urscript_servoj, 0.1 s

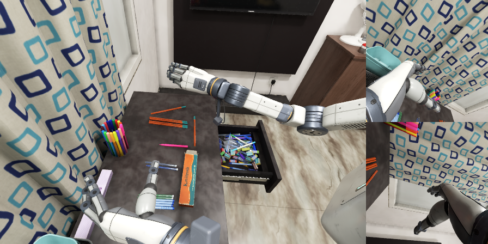R joints 35 10 -42 90 -29 -42 -14, 630 -41 231, 86 -43 -26, 49 84 24, 96, tips 15 -12 123, 21 106 124, 4 106 125, -13 107 122, -28 104 102. L joints -36 21 33 144 15 -33 107, 390 326 282, 91 -40 -14, -40 -92 1, 96, tips 15 12 123, 21 -106 124, 4 -106 125, -13 -107 122, -28 -104 102. Torso joints 563. Camera 198 362 591, 52 -48 -71, -66 -75 3
servoj([0.6132, 0.1753, -0.7384, 1.5686, -0.5028, -0.7251, -0.2501]) # right
rq_move(0) # right
set_thumb([0.015, -0.012, 0.123]) # right
set_index([0.021, 0.106, 0.124]) # right
set_middle([0.004, 0.106, 0.125]) # right
set_ring([-0.013, 0.107, 0.122]) # right
set_little([-0.028, 0.104, 0.102]) # right
servoj([-0.6328, 0.3640, 0.5829, 2.5106, 0.2582, -0.5832, 1.8744]) # left
rq_move(0) # left
set_thumb([0.015, 0.012, 0.123]) # left
set_index([0.021, -0.106, 0.124]) # left
set_middle([0.004, -0.106, 0.125]) # left
set_ring([-0.013, -0.107, 0.122]) # left
set_little([-0.028, -0.104, 0.102]) # left
set_torso([0.563])

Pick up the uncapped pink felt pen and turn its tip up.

servoj([0.7130, 0.1245, -0.8439, 1.4883, -0.3389, -0.8843, 0.0671]) # right
servoj([-0.6338, 0.3643, 0.5828, 2.5093, 0.2588, -0.5806, 1.8741]) # left
